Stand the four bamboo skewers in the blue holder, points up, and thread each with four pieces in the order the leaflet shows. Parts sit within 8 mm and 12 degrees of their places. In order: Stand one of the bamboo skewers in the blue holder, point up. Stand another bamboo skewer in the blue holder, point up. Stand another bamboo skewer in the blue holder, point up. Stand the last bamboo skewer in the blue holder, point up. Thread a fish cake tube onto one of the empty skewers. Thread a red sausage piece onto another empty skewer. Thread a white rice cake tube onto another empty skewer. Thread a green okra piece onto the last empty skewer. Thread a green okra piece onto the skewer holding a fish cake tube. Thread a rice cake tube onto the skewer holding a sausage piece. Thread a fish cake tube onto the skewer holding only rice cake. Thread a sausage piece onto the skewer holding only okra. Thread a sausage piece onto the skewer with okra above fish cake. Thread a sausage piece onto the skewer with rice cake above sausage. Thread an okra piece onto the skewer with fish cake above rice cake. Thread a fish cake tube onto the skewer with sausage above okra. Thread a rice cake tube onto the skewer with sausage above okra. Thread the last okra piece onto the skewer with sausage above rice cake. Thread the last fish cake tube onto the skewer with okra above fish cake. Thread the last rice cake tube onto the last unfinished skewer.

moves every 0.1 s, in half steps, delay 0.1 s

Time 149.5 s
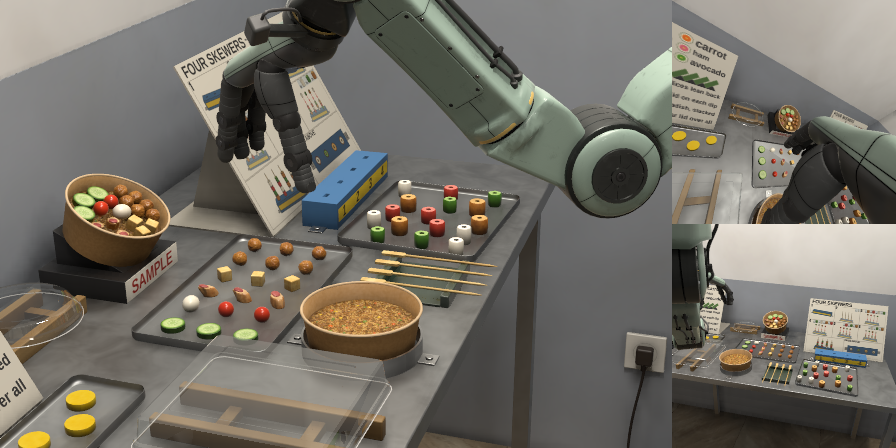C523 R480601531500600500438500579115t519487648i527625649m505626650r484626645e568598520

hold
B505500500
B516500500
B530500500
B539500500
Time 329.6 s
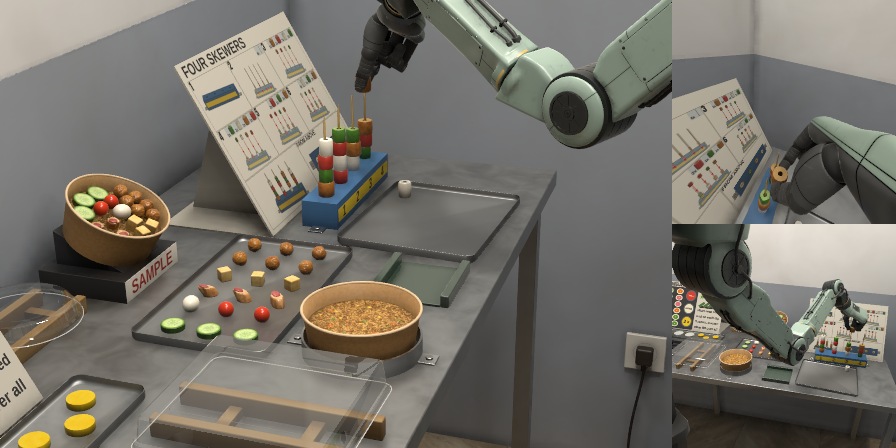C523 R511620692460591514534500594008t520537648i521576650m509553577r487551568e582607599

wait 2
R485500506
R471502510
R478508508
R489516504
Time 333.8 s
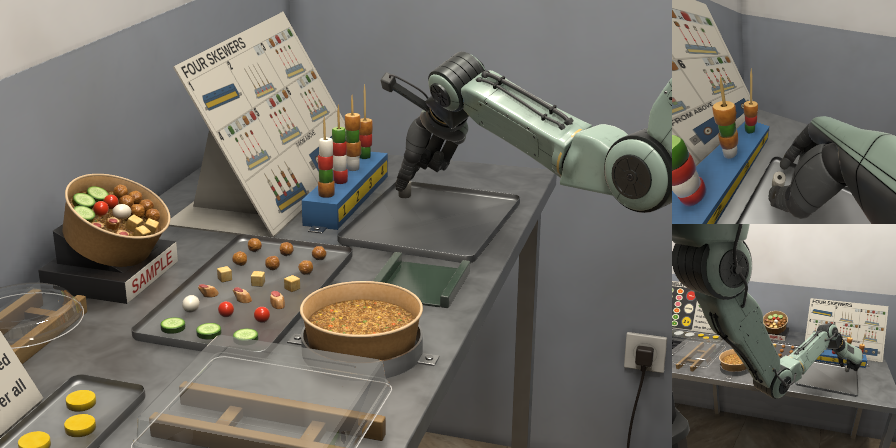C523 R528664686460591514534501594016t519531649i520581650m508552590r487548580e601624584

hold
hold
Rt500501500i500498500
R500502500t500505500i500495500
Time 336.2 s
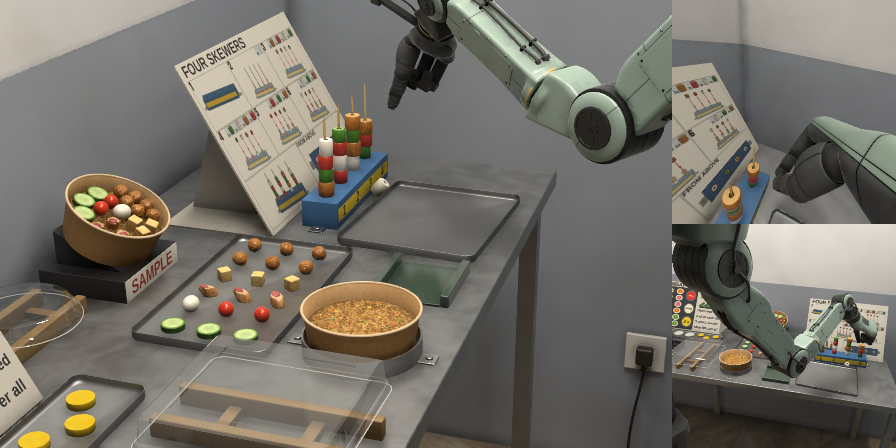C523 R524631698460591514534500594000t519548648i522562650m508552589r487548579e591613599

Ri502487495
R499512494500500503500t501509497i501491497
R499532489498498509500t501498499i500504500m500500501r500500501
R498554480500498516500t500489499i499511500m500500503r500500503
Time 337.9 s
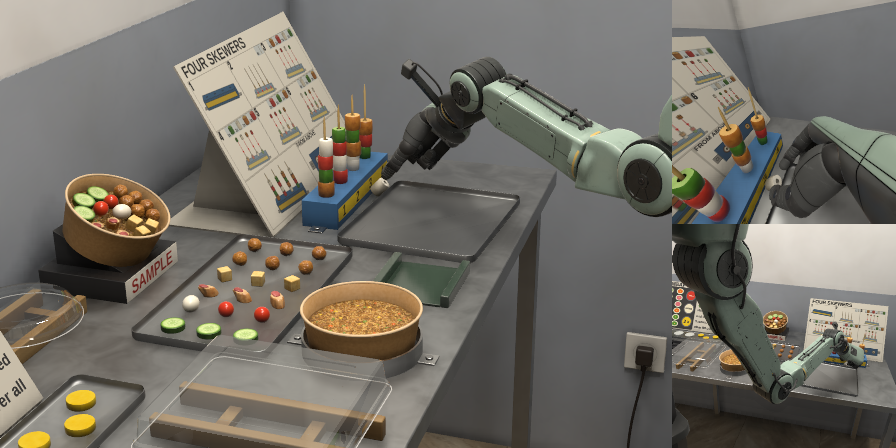C523 R522658688437577512530510595014t519534648i521580651m508553589r487548580e604626584

hold
R495510503
R491522508
R491524508
R491522505
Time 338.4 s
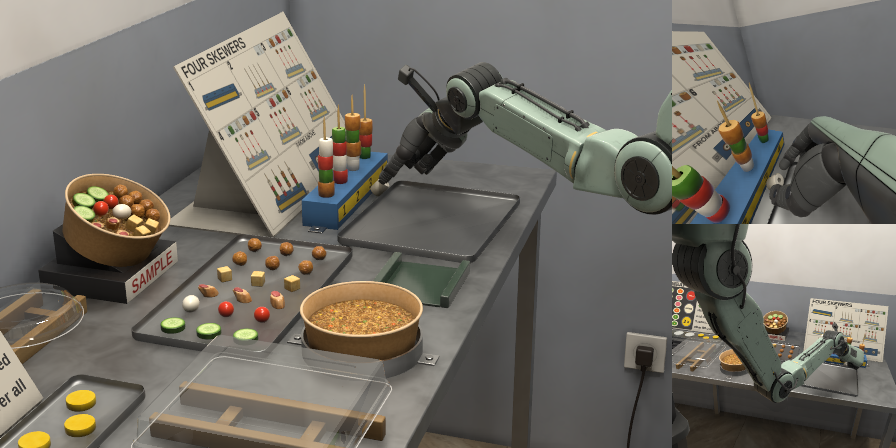C523 R520661689437577511530510595013t519534648i521580651m508553589r487548580e603625585

R492518504
R493514502
R497508500
hold
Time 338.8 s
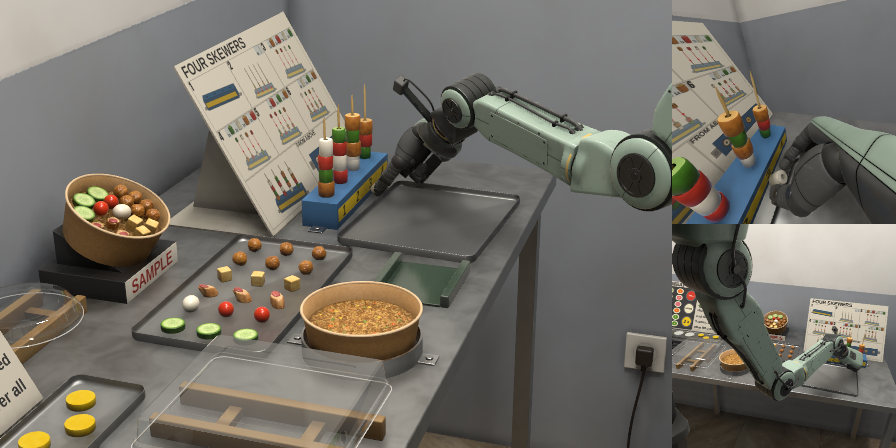C523 R518665690437577511530510595013t519534648i521580651m508553589r487548580e603624586

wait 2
R500500500t500503500i500496500
R499502502t500504500i500494500
Ri500494500
Rt500503500i500494500
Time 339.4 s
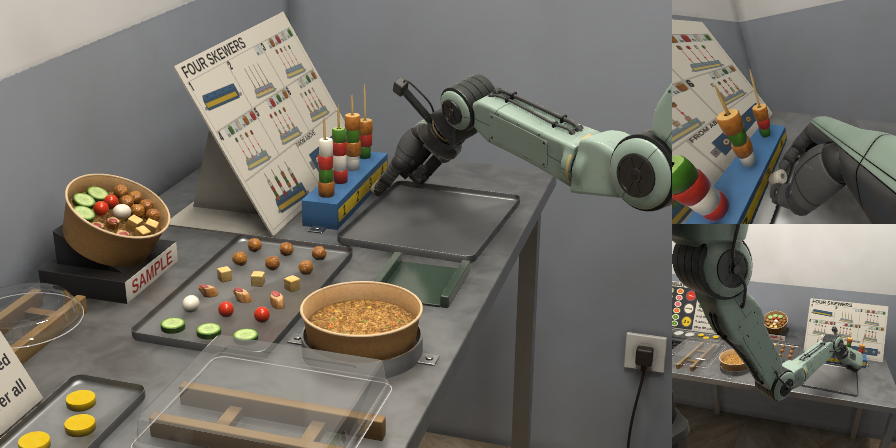C523 R518665690437577512530510595009t519537648i521575651m508553589r487548580e602624586

Rt500501500i500497499
R501496498t501507498i502492497m500500498r500500498
R507476498t501513496i502487495m500499496r500500496
R511452499501498498500t501515495i502485495
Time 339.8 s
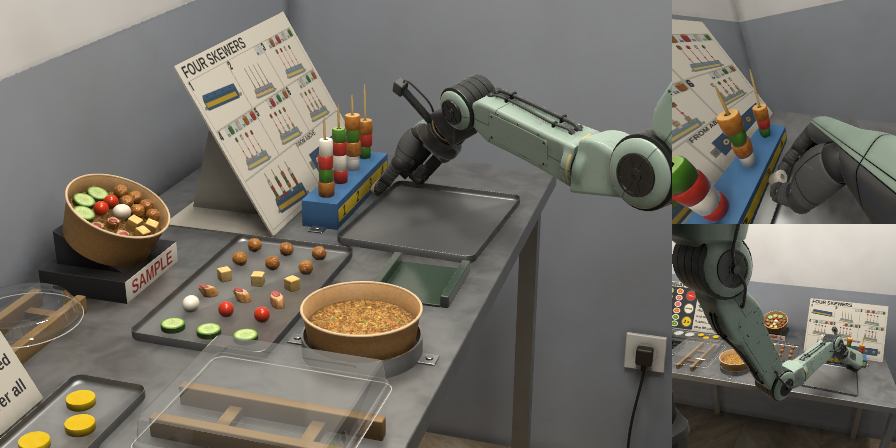C523 R519664690437577512530510595006t519537648i521572650m508553588r487548578e603624586

R508430506501494493500m500500496r500500496
R501418514502490486500m500500496r500500497
R498424524502484478500t502513496m500500496r500500497
R496442530502480473500m500500496r500501497
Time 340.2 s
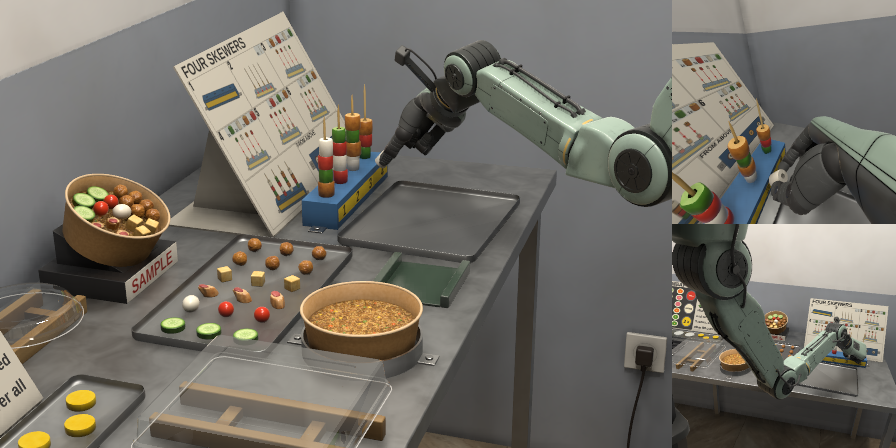C523 R520647692445583509523505597005t519538648i521572650m508552582r487548573e600621591

R494450532501478470500
R497454532501478470500m500500496r500501497
R499456530503478471500
R499458530503478471500m500501497r500501497
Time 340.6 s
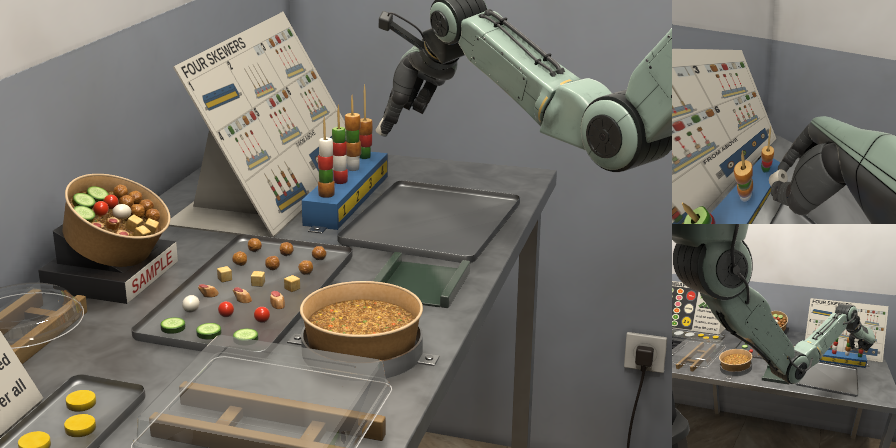C523 R520637699464593502507500600005t519538648i521572650m509553578r487550570e593611602

R496458530503478471500
R496458530503480471500
R494458529503480471500m500501499r499502499
R490458528503478471500
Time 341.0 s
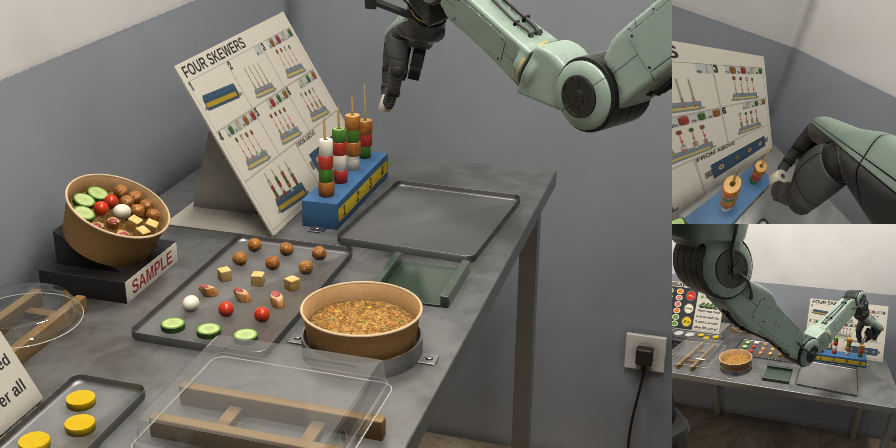C523 R520628706485599500490498600006t519538648i521572650m509554576r487551567e585600611

R487460525503480471500
R484464523503482474500
R480474512503486484500
R480484502502492491500
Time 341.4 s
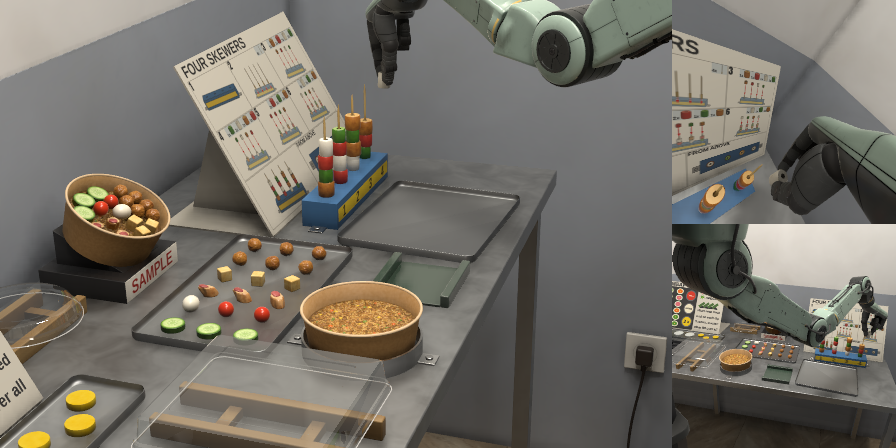C523 R518620710504600501476500597006t519538648i521572650m509554576r486552567e578587617

R486492501
R493496502501498498500
R497500500
R497498500
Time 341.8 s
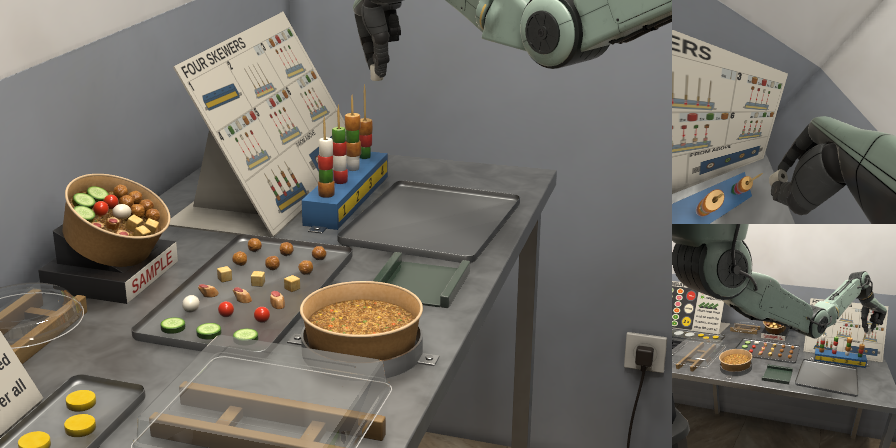C523 R516620711506600502474500597006t519538648i521572650m509554576r486552567e577585617

hold
hold
hold
R483500496503500503500
R470504493506500505500
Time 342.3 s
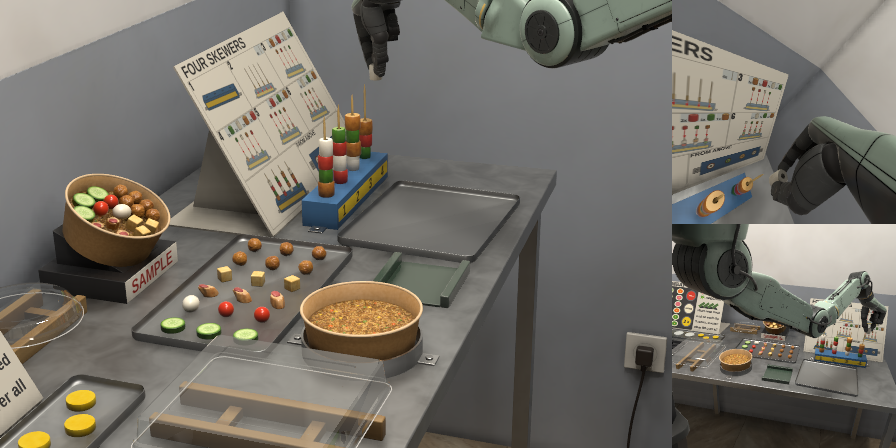C523 R515619711506600502474499597006t519538648i521572650m509554576r486552567e576585617

R474510494
R487518497
R497530500502500501500
R503546500
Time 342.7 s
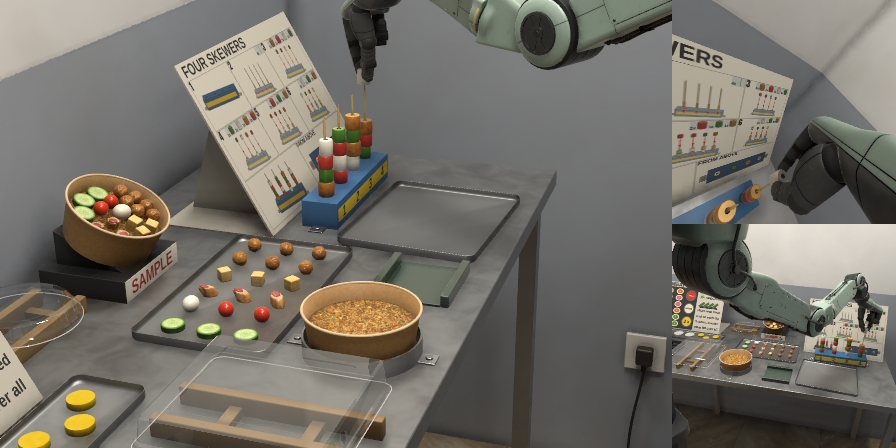C523 R510622710504600505474497597006t519538648i521572650m509554576r486552567e575586615

R503556500
R500556500
R500544500
R501528498
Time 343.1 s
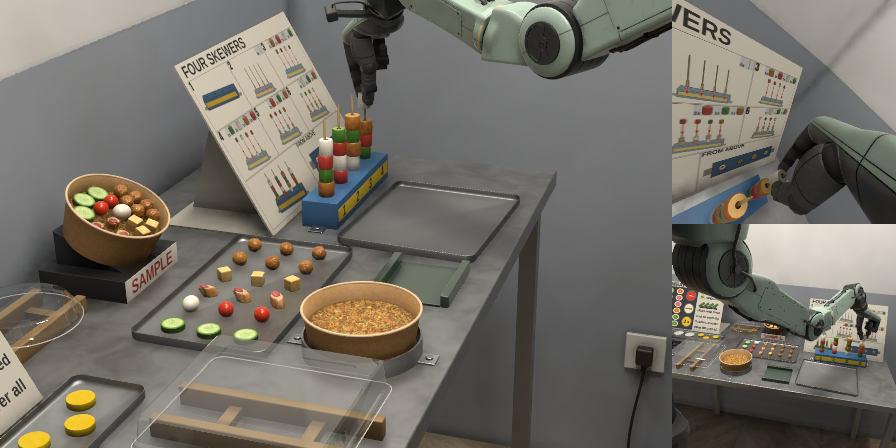C523 R510634710504600505474496597006t519538648i521572650m509554576r486552567e576589614

R501512498
hold
hold
R500500500t501507498i501493498
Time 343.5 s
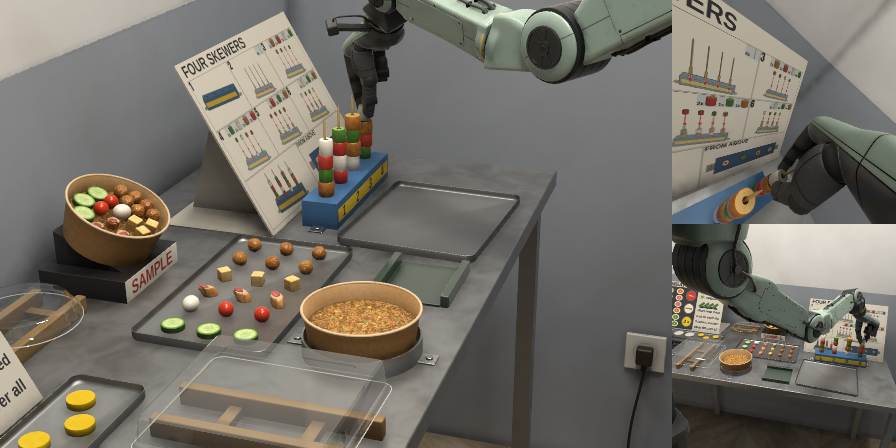C523 R510637710504600505474496597006t519538648i521572650m509554576r486552567e577589614

R500502500t500501500i500499500
Rt500499500i500501500
hold
Rt500499500i500501500
hold
